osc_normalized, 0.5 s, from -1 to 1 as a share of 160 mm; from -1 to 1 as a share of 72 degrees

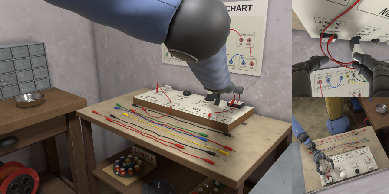R 1012 -507 144, 91 20 -37, -17 98 12, 68, tips 0 -44 170, 15 47 175, -15 46 175. Base. Camera -93 -909 496, 75 58 -32, 60 -80 -4

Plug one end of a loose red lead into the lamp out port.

[-0.167, 0.143, 0.349, -0.018, 0.094, 0.330, -0.04, 0.000, -0.008, 0.003, 0.000, 0.007, 0.002, 0.000, 0.007, 0.002, 0.000, 0.000, 0.001]
